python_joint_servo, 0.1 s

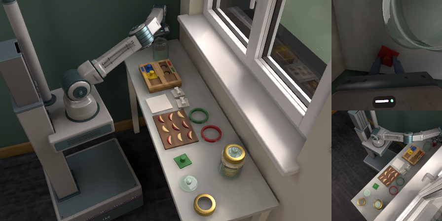R joints -5 71 63 57 121 -80 142, 648 328 27, 0 0 -100, -100 -5 0, 34. Torso joints 394. Base. Camera -58 -1118 1079, 32 63 -71, 89 -46 -1
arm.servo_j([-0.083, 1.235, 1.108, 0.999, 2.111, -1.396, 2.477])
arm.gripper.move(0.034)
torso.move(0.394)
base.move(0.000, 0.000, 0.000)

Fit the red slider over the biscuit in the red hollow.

arm.gripper.move(0.016)
